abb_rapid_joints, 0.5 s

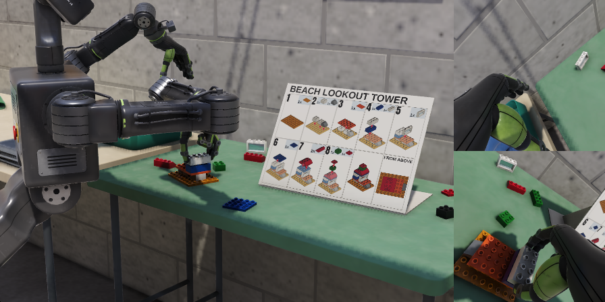R joints 89 5 -89 108 52 -93 92, 414 96 73, 1 0 -100, 99 17 1, 57, tips 15 11 124, 24 84 125, 7 84 125, -10 43 56, -22 42 51. L joints 96 74 -61 108 71 -100 49, 451 414 249, 0 0 -100, -92 -39 0, 96, tips 15 12 123, 21 -106 124, 4 -106 125, -13 -107 122, -28 -104 102. Torso joints 288. Base. Camera -160 -1637 564, 34 90 -25, 93 -36 -1
T_ROB_R: MoveAbsJ [89.1,5.3,-88.8,108.4,52.0,-93.0,91.9], vmax, fine, tool0;
T_ROB_R: g_MoveTo 57.4;
T_ROB_R: Set_thumb [14.7,11.2,124.3];
T_ROB_R: Set_index [23.7,83.5,125.4];
T_ROB_R: Set_middle [6.6,83.6,125.0];
T_ROB_R: Set_ring [-10.0,43.2,56.2];
T_ROB_R: Set_little [-22.0,41.7,51.1];
T_ROB_L: MoveAbsJ [95.6,74.3,-60.9,107.9,71.0,-100.0,48.7], vmax, fine, tool0;
T_ROB_L: g_MoveTo 96.0;
T_ROB_L: Set_thumb [15.0,12.0,123.1];
T_ROB_L: Set_index [21.1,-105.7,124.2];
T_ROB_L: Set_middle [4.0,-106.2,125.3];
T_ROB_L: Set_ring [-12.5,-106.9,121.5];
T_ROB_L: Set_little [-28.1,-104.4,102.2];
Set_torso [288.3];
Set_base [0.0,0.0,0.0];

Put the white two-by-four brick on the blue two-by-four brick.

T_ROB_R: MoveAbsJ [87.9,5.5,-90.1,108.8,50.7,-92.5,92.5], vmax, fine, tool0;
T_ROB_R: g_MoveTo 42.1;
T_ROB_R: Set_thumb [18.7,54.5,111.9];
T_ROB_R: Set_index [22.0,61.3,121.6];
T_ROB_R: Set_middle [5.4,61.4,119.1];
T_ROB_R: Set_ring [-10.3,42.7,55.9];
T_ROB_R: Set_little [-21.1,41.7,50.5];
T_ROB_L: MoveAbsJ [95.6,74.2,-60.9,107.7,71.0,-100.0,48.6], vmax, fine, tool0;
